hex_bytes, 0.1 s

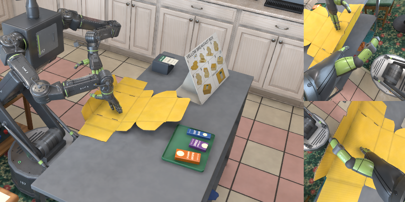R -157 1085 1373, -24 87 -43, 46 49 74, 94, tips 116 43 47, 27 146 94, 3 159 95, -18 145 97, -38 123 85. L -280 1058 1702, -32 93 18, -53 -34 78, 90, tips 116 -43 47, 27 -143 97, 5 -154 101, -17 -145 97, -38 -123 85. Base. Camera 1946, 5 58 81, 100 -8 0

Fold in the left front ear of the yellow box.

8038057FA8008008002D180080080080080080080F7FF8018008008008008008007168878697D57D48570F2800800800800800800800800800800800800800800800800800800
